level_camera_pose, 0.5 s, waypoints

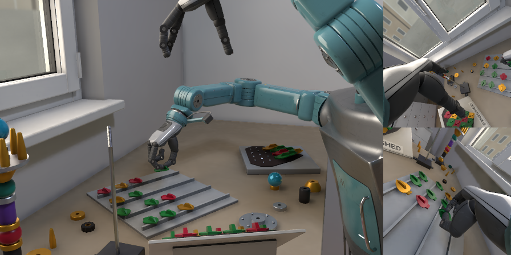R -87 395 1027, -3 99 -12, -77 -9 -63, 0, tips 17 35 106, 19 52 108, 7 44 67. L 11 49 761, 0 100 0, 100 0 6, 96, tips 15 12 123, 21 -106 124, 4 -106 125. Base. Camera 464, 0 26 97, 100 1 0
R478599507497599488423491437000t500500500i500500500m500500500 L503512440500600500600500506096t500500500i500500500m500500500 B500500500

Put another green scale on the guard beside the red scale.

R502596524501599489437492422000t500506498i501494497m500501496
